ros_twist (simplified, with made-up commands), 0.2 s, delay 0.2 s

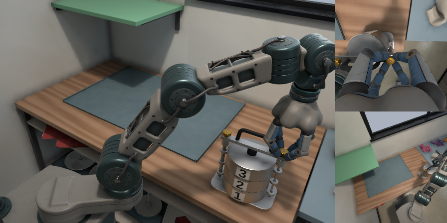R 410 -473 191, -1 0 -100, -70 -72 0, 19, tips 0 -21 156, 18 0 157, 0 18 156, -20 0 157. Base. Camera -223 -524 667, 70 46 -55, 56 -83 2

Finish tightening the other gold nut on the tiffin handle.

twist: {linear: {x: 0.000, y: -0.001, z: 0.001}, angular: {x: 0.01, y: -0.01, z: 0.68}}
gripper: {position: 0.025}
thumb: {thumb_x: 0.000, thumb_y: 0.015, thumb_z: 0.000}
index: {index_x: 0.000, index_y: 0.000, index_z: 0.000}
middle: {middle_x: 0.000, middle_y: 0.000, middle_z: 0.000}
ring: {ring_x: 0.000, ring_y: 0.000, ring_z: 0.000}
cmd_vel: {linear: {x: 0.000, y: 0.000}, angular: {z: 0.00}}
